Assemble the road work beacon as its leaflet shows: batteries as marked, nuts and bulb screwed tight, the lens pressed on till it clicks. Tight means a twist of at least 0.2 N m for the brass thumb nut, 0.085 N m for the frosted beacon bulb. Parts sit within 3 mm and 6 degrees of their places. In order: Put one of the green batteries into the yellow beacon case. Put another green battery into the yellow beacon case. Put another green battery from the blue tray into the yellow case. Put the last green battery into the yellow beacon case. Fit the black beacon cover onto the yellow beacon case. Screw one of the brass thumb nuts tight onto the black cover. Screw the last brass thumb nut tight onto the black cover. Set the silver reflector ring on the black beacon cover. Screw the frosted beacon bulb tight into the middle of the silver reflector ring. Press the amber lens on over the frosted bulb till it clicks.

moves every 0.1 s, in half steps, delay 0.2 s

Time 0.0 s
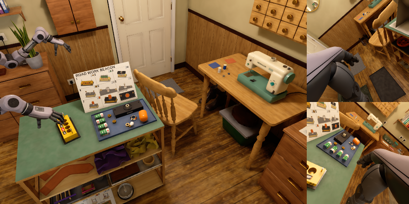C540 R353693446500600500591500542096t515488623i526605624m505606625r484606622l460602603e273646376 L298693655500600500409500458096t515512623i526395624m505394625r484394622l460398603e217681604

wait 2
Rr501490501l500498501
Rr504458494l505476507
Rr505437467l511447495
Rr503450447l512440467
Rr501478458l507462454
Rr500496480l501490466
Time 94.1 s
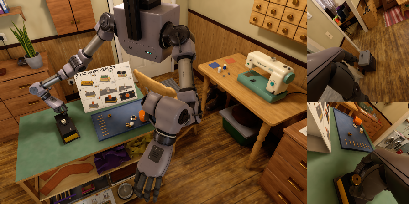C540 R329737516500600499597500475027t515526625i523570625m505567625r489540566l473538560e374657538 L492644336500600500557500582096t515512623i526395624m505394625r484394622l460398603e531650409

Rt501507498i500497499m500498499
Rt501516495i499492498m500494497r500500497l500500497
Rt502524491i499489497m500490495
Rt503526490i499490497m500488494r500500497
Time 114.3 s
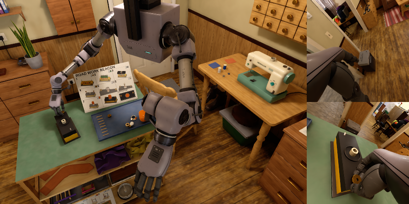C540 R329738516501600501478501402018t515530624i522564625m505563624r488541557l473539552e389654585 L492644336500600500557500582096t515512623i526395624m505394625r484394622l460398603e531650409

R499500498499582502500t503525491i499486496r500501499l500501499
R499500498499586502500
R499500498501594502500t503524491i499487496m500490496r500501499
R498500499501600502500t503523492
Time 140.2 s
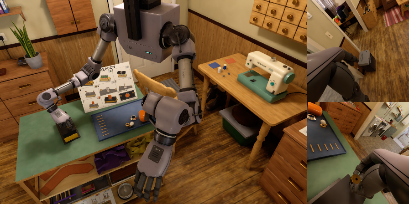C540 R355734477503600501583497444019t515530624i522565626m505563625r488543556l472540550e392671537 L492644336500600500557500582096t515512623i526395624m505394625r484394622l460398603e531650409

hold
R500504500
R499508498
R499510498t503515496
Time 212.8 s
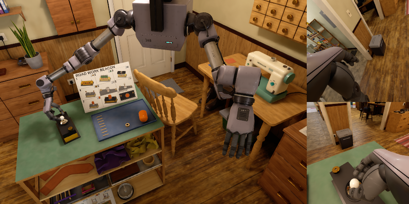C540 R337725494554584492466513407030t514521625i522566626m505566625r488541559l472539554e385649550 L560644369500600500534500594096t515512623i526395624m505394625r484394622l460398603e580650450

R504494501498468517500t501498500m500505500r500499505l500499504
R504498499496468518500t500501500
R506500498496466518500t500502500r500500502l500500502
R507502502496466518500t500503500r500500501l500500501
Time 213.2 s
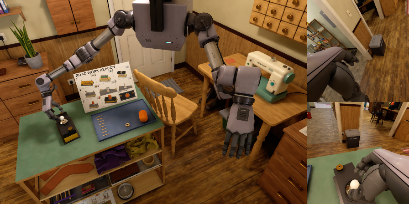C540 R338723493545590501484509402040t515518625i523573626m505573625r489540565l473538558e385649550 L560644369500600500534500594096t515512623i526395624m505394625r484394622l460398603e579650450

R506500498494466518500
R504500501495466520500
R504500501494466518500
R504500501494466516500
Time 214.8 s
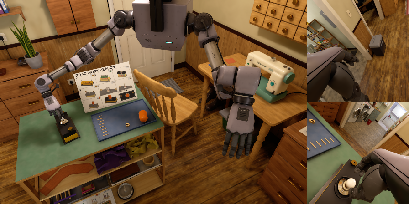C540 R339723494500600500562500421038t515520625i523573626m505573625r489540566l473538559e386650551 L560644369500600500534500594096t515512623i526395624m505394625r484394622l460398603e579650450

R500512500t500501500i500499500m500499500
R500522500t500502500i500498500m500498500
R502528499t500504499i500497499
R502526501t500508499i500495499m500496499r500500498l500500498
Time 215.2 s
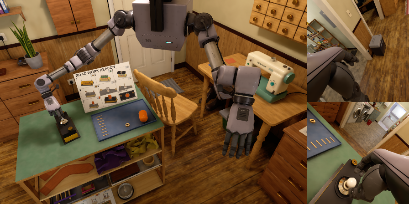C540 R338726494500600500562500421036t515521625i523572626m505572625r489540566l473538559e386650548 L560644369500600500534500594096t515512623i526395624m505394625r484394622l460398603e579650450

R501518502t500501500i500500499m500499500r500500501l500500501
Ri500501500r500500501l500500501
Rl500500501
Rt500498500
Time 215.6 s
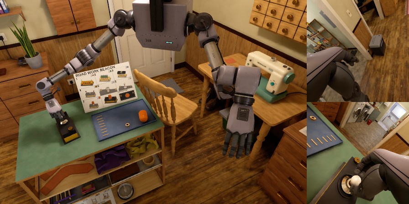C540 R339729494500600500562500421031t515524624i523570625m505570625r489540566l473538560e387651545 L560644369500600500534500594096t515512623i526395624m505394625r484394622l460398603e579650450

Rt500501500m500498500
R500500500500502500500t500505500i500496500m500495500
hold
R500500500500502500500t500504500i500496500m500495500
R499500498500504500500t500504500i500496500m500496500
Rt500499500i500496500
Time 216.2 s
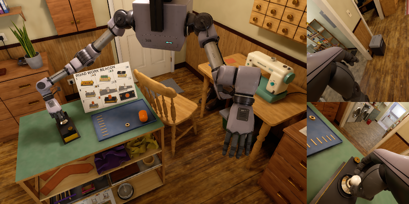C540 R339729494500600500561500421024t515527624i522567625m505566625r489540566l473538560e387651546 L560644369500600500534500594096t515512623i526395624m505394625r484394622l460398603e579650450

Rt500504499i500499500m500499499r500500499
R500500500500502500500t501510497i500498499m500497498r500500497l500500498
R501500502500510500500t501516495i500496498m500495497
R498500501501542502500t501514496m500495498r500500497l500500497
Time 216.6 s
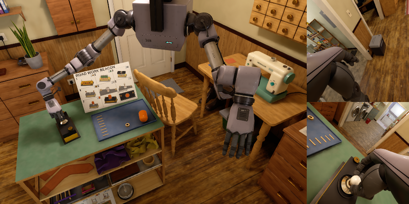C540 R339729494500600500560500420021t515528624i522565625m505564625r489540566l473538560e387651546 L560644369500600500534500594096t515512623i526395624m505394625r484394622l460398603e579650450

R498500501501576502500i500494499m500494498r500500497
R502500499498592501500l500500498
R502500499498590501500r500500497l500500498
R502500499498586501500l500500498
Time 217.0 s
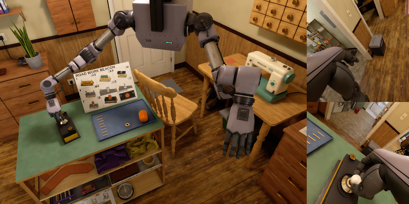C540 R338730494499600502526502404019t515531624i522565625m505564625r489540562l473538556e389653566 L561644369500600500534500594096t515512623i526395624m505394625r484394622l460398603e580650450

R502502499498584501500t502512497r500501497l500500498
R499500498498582501500
R499500498499586502500r500501498l500501498
R499500498499590502500
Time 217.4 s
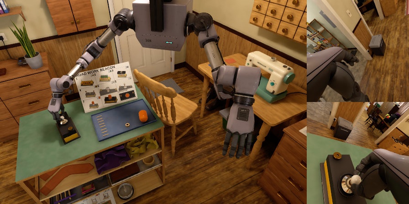C540 R339730494501600501466501406019t514530624i522565625m505563625r488541558l473538554e396656577 L560644369500600500534500594096t515512623i526395624m505394625r484394622l460398603e580650450

R499502498499596502500r500501498l500501498
R499502498501604502500
R498502499502608501500
R498502499502614501500r500501500l500501499
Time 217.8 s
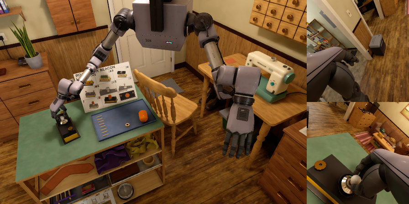C540 R339730494501600499416500446019t514530624i522565625m505563625r488542556l473539552e406667573 L560644369500600500534500594096t515512623i526395624m505394625r484394622l460398603e579650450

R498500499502614501500
R498500499502610501500
R498500499504612501500
R498502499504610501500
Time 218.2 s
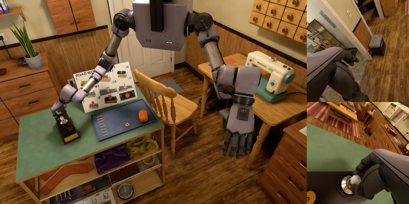C540 R339730494501600498403501522019t515530624i522564625m505563625r488543556l472540551e413673552 L561644369500600500534500594096t515512623i526395624m505394625r484394622l460398603e579650450

R498500501504612499500t503514496
R500500500502612499500
R500500500504590499500
R500500500504550499500
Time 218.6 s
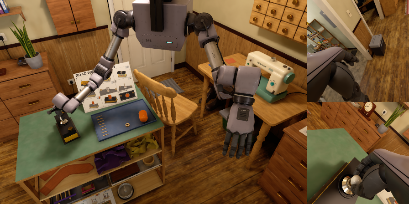C540 R338730494500600499448501585019t514529624i522564625m505563624r488543556l472540551e409666526 L561644369500600500534500594096t515512623i526395624m505394625r484394622l460398603e579650450

hold
R501500502
hold
Rt505513496
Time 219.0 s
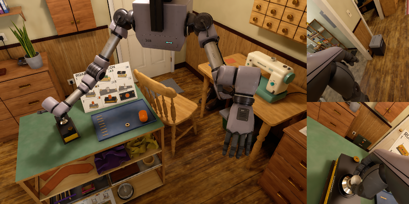C540 R339730494500600500477500597019t514530624i522564625m505563625r488543556l472540551e407661518 L560644369500600500534500594096t515512623i526395624m505394625r484394622l460398603e579650450

Rt503507498i500497499m500497499
R500500500500498500500t500501500i500499500m500499500
R498500501500494500500t499500500i500501500m500501500
R498500501501488498500t499499500m500501500
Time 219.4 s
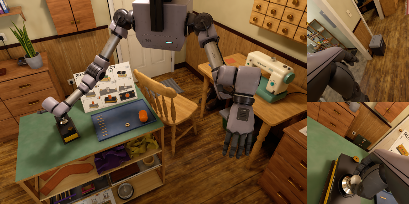C540 R339730494500600500477500597019t515529624i522564625m505563625r488543556l472540551e407661519 L560644369500600500534500594096t515512623i526395624m505394625r484394622l460398603e579650450

R500500500501466498500i500501500m500502500
R500500500500428500500t500499500i500501500
R502502501500398500500t500496500i500504500m500504500
R503500503500386500500t501493500i501507500m500508500r500498504l500499504
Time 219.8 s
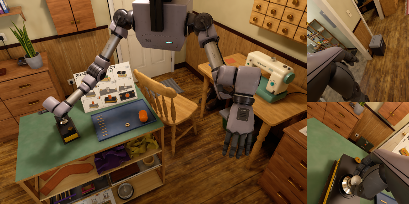C540 R338730494500600500460500592023t514528624i522566625m505565625r488543556l472540551e410667527 L560644369500600500534500594096t515512623i526395624m505394625r484394622l460398603e579650450

R501500502500384500500m500507500r500499505l501498505
R500500500500384500500r500499505l501498506
R500500500498384501500r500499505l500499505
R500498500498386501500r500499505
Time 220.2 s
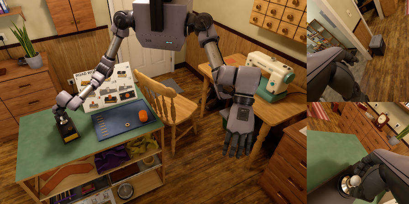C540 R339730494500600501406500535036t515521624i523572625m505573625r488542560l473538555e413673553 L560644369500600500534500594096t515512623i526395624m505394625r484394622l460398603e580650450

R501500502498384501500r500499504l500500502
R500500500498384499500
R500498500498388499500t500502500i500498500m500498500
R498496501498402499500t501504500
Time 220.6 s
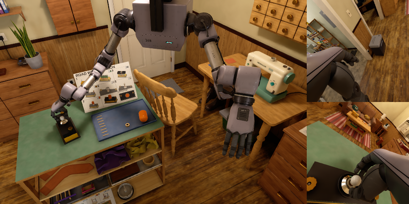C540 R339730494500600501411500455037t515520624i523573625m505573625r489540566l473537559e406666573 L560644369500600500534500594096t515512623i526395624m505394625r484394622l460398603e579650450

R498498501498412499500t500500501i500499500m500500501
R496500501499418498500t500501500i500499500m500499500
R496500501499418498500t500499500i500501500
R498498501499418498500t500502500i500499500m500498500
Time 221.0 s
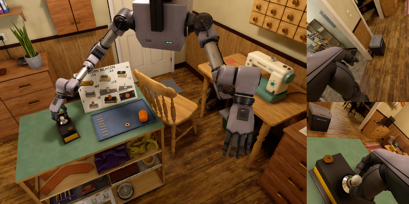C540 R339730494500600501461500408034t515522625i523571625m505572626r489540566l473537559e395656576 L560644369500600500534500594096t515512623i526395624m505394625r484394622l460398603e579650450

R498496501499412498500t500505500i500496500m500495500
R498496499499406498500
R501496496497426497500t500505500i500495500m500495500
Rt500504500i500495500m500495500
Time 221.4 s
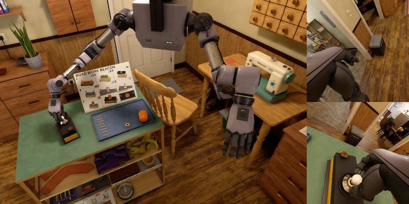C540 R339730495499600501520501402028t515525624i522569625m505568625r489540566l473537559e389653563 L560644369500600500534500594096t515512623i526395624m505394625r484394622l460398603e579650450

Rt500500499i500499500m500499500
Rt500504498i500499499m500499499r500500499
R499500498500504500500t501509497i500497498m500497498r500500497l500500498
R500498500500510500500t502513497i500495499m500495498
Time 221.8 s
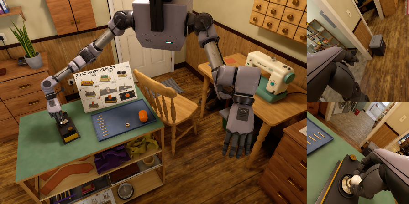C540 R339730494500600500543500410022t515528624i522565625m505565625r489540566l473537559e388653556 L560644369500600500534500594096t515512623i526395624m505394625r484394622l460398603e579650450

R498498501502532499500i500495499r500500497l500500497
R498500501502564499500m500495498r500500497
R500500500501588502500t501512497i499493498m500494498l500500498
R502500499499590502500t500510498i500494499m500495499r500500497l500500498
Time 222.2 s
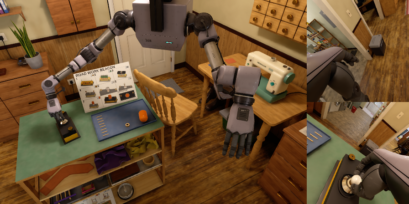C540 R339730494500600501529501404019t515530624i522565625m505564625r489540562l473537556e389653565 L560644369500600500534500594096t515512623i526395624m505394625r484394622l460398603e580650450

R502500499498584501500t500511497i499493498m500494498l500500498
R499500498498582501500r500501497l500501498
R499500498498584501500l500501498
R499500498499584502500t502512497r500501498l500501498
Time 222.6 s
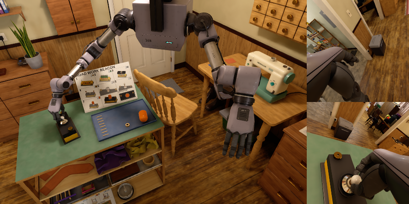C540 R339730494501600501466501406019t514530624i522565625m505564625r489540559l473537554e396657577 L560644369500600500534500594096t515512623i526395624m505394625r484394622l460398603e580650450

R499500498501594502500
R498500499501606502500
R498500499501616502500r500501499l500501499
R498500501502616501500
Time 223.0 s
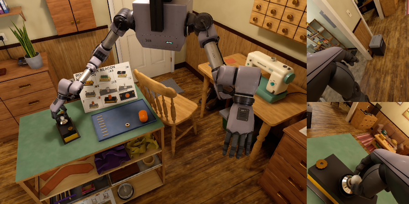C540 R339730494501600500417501444019t514530624i522564625m505564625r488542557l473539552e406667572 L560644369500600500534500594096t515512623i526395624m505394625r484394622l460398603e579650450

R498500501502616501500
R498500501504616501500
R498500501504618501500
R498500501504614499500
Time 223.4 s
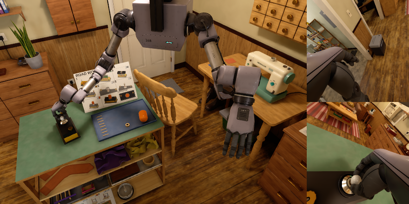C540 R339730494500600498403501524019t515530624i522564625m505563625r488542556l472539551e413673551 L561644369500600500534500594096t515512623i526395624m505394625r484394622l460398603e579650450

R498500501504614499500
R498500501504610499500
R501498502504584499500
R502498501504542499500
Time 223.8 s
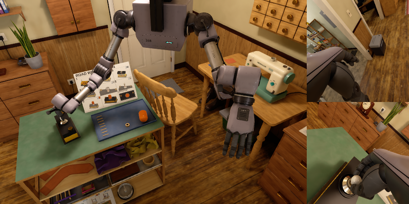C540 R338730494500600498450501587019t514529624i522563624m505563624r488542556l472539551e409665525 L561644369500600500534500594096t515512623i526395624m505394625r484394622l460398603e579650450

R502498501502512499500
hold
Rt503509498i500497499m500497499r500501500l500501500
hold
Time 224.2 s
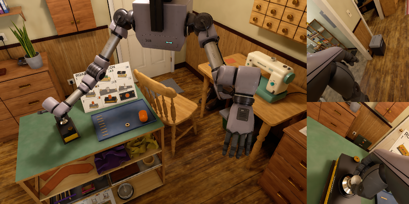C540 R338730494499600499477501597019t514529624i522564625m505563625r488542556l472539551e407661519 L560644369500600500534500594096t515512623i526395624m505394625r484394622l460398603e579650450

hold
Rt501509498
R501498502
R501498504
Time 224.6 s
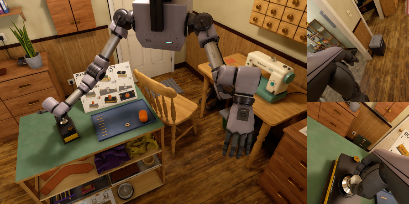C540 R339730494499600500477500597019t516529624i522565625m505563625r488543556l472540551e407661518 L560644369500600500534500594096t515512623i526395624m505394625r484394622l460398603e579650450

hold
Rt501510497i500495499
Rt501512497i500494499m500496499
Rt501509498i500496499m500497499
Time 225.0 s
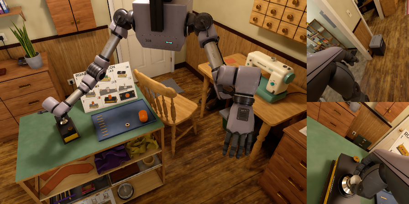C540 R339730494499600500477500597019t516529624i522564625m505563625r488543556l472540551e407661519 L560644369500600500534500594096t515512623i526395624m505394625r484394622l460398603e579650450

Rt500503500i500499500m500499500
R501498502502496499500t500499500i500501500m500501500
R501500502502490499500
R500500500500474500500i500502500m500502500
R500500500499440498500t500500499i500502500m500502500
R501502502500406500500t500497500i500504500m500504500
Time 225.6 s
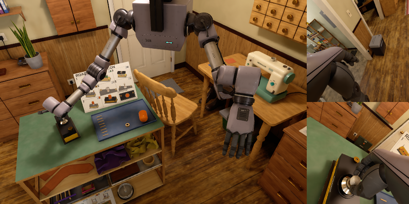C540 R339730494500600500468500595023t516527625i522565625m505564625r488543556l472540551e408663522 L560644369500600500534500594096t515512623i526395624m505394625r484394622l460398603e579650450

R501502502500390500500t500492500i501507500m500507500r500498503l500499503
R501500502500384500500m500507500r500499505l501498505
R499498498498384501500t499496500i500503500r500499505l501498506
R502500499498384501500i500501500r500499505
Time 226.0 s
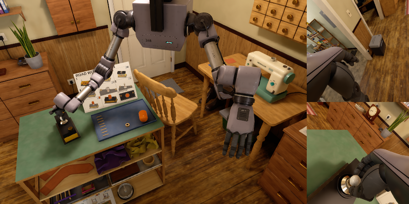C540 R339730494500600501413500550035t516521624i523572625m505571625r488542559l473539554e413673544 L560644369500600500534500594096t515512623i526395624m505394625r484394622l460398603e580650450

R502500499498386499500r500499505l500499503
R500500500498386499500t500501500r500499504
R500498500498386499500l500500502
R500498500498386499500t500503500i500499500m500498500r500499501
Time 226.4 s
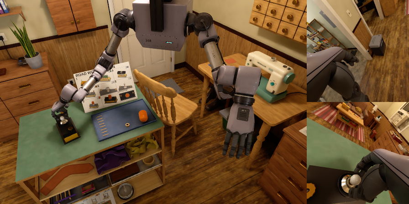C540 R339730494500600501404501471038t515520624i523573625m505573625r489541565l473537558e409670568 L560644369500600500534500594096t515512623i526395624m505394625r484394622l460398603e579650450

R500498500496398499500t500503500m500499500
R498498501496408499500t501508499i500497500m500497500r500500499l500500499
R498498501498416499500t500501500i500501500m500501500r500500501l500499500
R496498499499416498500t500499500i500499500m500499500r500500501
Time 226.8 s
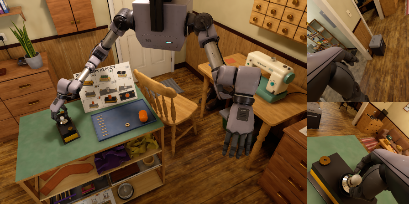C540 R339730495500600501449501414032t515524624i523572625m505571625r489540566l473538559e398659578 L560644369500600500534500594096t515512623i526395624m505394625r484394622l460398603e579650450

R498498499499418498500t500498500i500501500r500500501
R498496499499414498500t500503500i500496500m500496500
R498496499499408498500t500504500i500496500m500496500l500501500
R501496496497418497500t500504500i500496500m500496500
